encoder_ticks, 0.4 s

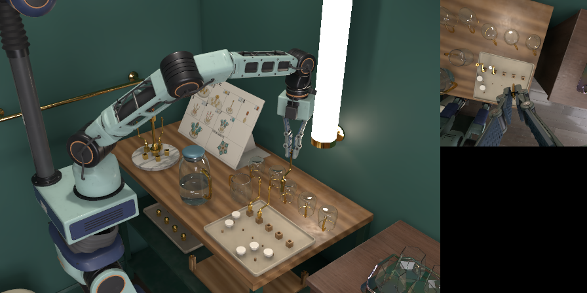R joints 56 47 53 69 -37 82 -35, 542 -280 1119, -3 -1 -100, 47 -88 -1, 9. Torso joints 425. Base. Camera -392 -1197 1894, 51 70 -51, 80 -59 -2
2688,2583,2652,2833,1626,2985,1648,9,425,0,0,2048

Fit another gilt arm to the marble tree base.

2687,2521,2769,2980,1627,2970,1506,0,424,0,0,2048
